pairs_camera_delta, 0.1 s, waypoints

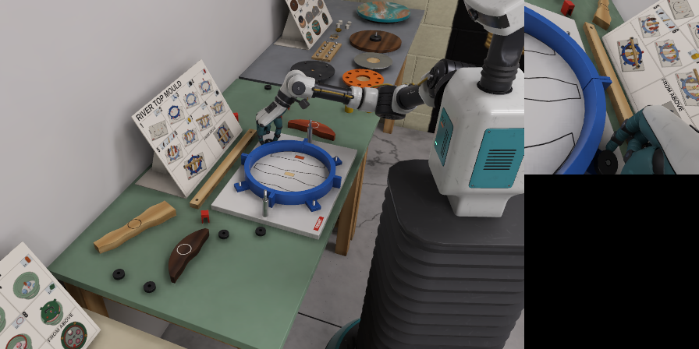R 24 -118 1646, 1 79 61, -92 24 -30, 18, tips 14 24 125, 16 69 126, 6 45 70, -10 42 62, -21 41 56. Base. Camera 970, -1 -79 -61

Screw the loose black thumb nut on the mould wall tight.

position x=+0 y=+0 z=+0 rotation rx=+0.0 ry=+0.4 rz=+0.4 grip=-11 thumb thumb_x=-16 thumb_y=+8 thumb_z=+0 index index_x=+15 index_y=-8 index_z=+0 middle middle_x=+0 middle_y=+0 middle_z=-1 ring ring_x=+0 ring_y=+0 ring_z=+0 little little_x=+0 little_y=+0 little_z=-1 | base forward=+0 left=+0 turn_left=+0.0
